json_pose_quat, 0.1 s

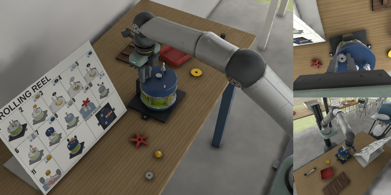R 669 -36 137, -1 0 -100, -14 -99 0, 23. Camera 195 784 1056, 34 -59 -74, -87 -50 1
{"arm": {"position": [0.669, -0.036, 0.137], "rotation": [0.000, -0.997, 0.071, 0.003], "gripper": 0.023}}

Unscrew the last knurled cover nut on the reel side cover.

{"arm": {"rotation": [0.000, -0.999, -0.034, 0.003], "gripper": 0.000}}
